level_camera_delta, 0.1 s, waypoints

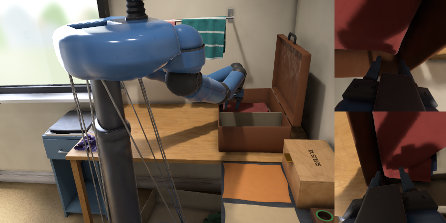R 314 627 1512, -11 95 31, 97 16 -16, 50. L 346 627 1717, -7 86 50, -97 -16 15, 50. Base. Camera 1516, -3 38 92, 100 8 0

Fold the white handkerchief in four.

R504479478491499488491 L497479481500500498491 B500500500
